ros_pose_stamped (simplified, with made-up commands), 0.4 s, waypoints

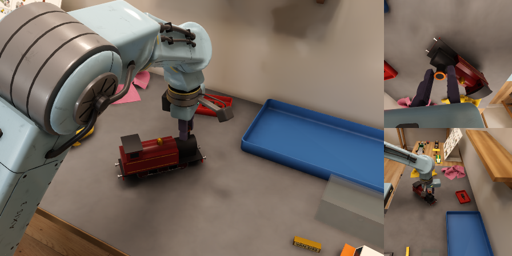R 555 -96 102, 0 -1 -100, -99 -17 0, 28. Base. Camera 56 -373 563, 70 36 -62, 47 -88 2
pose: {position: {x: 0.5549, y: -0.0960, z: 0.1015}, orientation: {x: 0.765, y: -0.645, z: 0.003, w: 0.003}}
gripper: {position: 0.0276}
base: {forward: 0.0000, left: 0.0000, turn_left: 0.000}

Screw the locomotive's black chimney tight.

pose: {position: {x: 0.5560, y: -0.1007, z: 0.1012}, orientation: {x: 0.866, y: -0.499, z: -0.001, w: 0.003}}
base: {forward: 0.0000, left: 0.0001, turn_left: 0.000}
